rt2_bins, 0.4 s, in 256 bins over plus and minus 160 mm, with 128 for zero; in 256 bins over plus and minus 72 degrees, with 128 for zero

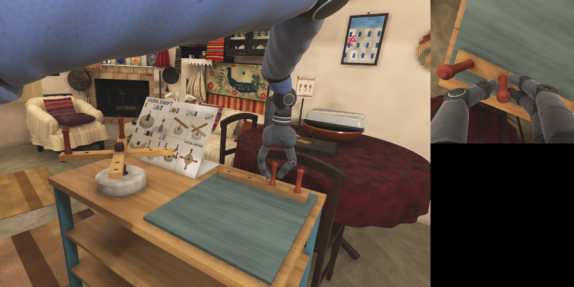R 933 -211 82, 0 0 -100, -56 83 0, 20, tips 0 -22 177, 15 20 178, -15 20 178. Base. Camera 188 -628 446, 69 66 -31, 70 -71 5

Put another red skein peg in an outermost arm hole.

0 128 128 118 128 128 128 222 128 128 128 128 128 128 128 128 128 128 128 128
